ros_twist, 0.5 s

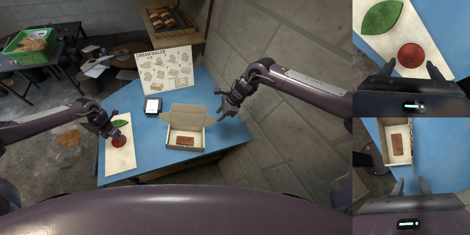R 510 -219 214, 2 24 -97, 99 -11 -1, 40. L 454 356 63, 0 0 -100, -44 -90 0, 84. Base. Head 0 56. Camera 128 1 765, 56 0 -83, 0 -100 0

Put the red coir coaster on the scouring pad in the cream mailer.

right_twist: {linear: {x: 0.000, y: 0.000, z: 0.000}, angular: {x: 0.00, y: 0.00, z: 0.00}}
right_gripper: {position: 0.040}
left_twist: {linear: {x: 0.005, y: -0.001, z: -0.036}, angular: {x: 0.00, y: 0.02, z: 0.00}}
left_gripper: {position: 0.108}
cmd_vel: {linear: {x: 0.000, y: 0.000}, angular: {z: 0.000}}
head: {pan: 0.00, tilt: 0.00}
